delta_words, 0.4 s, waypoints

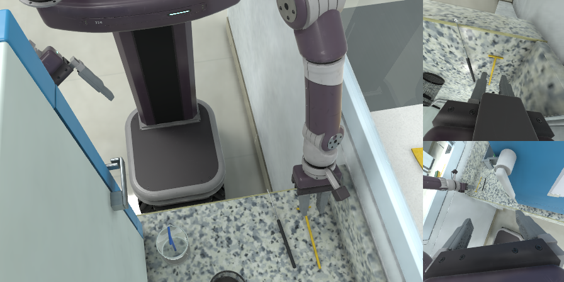R -227 622 366, 61 73 -30, -71 33 -63, 94. L 234 901 276, 6 91 -41, 99 1 15, 30. Camera 964, 0 89 45, 100 0 0

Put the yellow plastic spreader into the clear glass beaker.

R left 1 away 1 tipaway 0 L left 2 down 47 near 5 tipnear 1
